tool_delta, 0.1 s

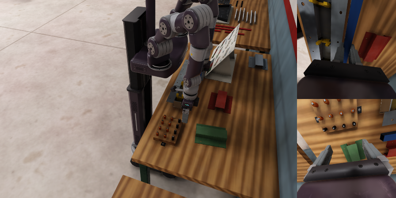R 183 822 768, 0 100 -1, 36 1 93, 94. L 311 845 1104, 0 100 0, 93 0 -36, 19. Base. Camera 1855, -2 68 73, 100 2 0

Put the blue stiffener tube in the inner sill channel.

R500500500500500500500 L500500499500500500481 B500500500
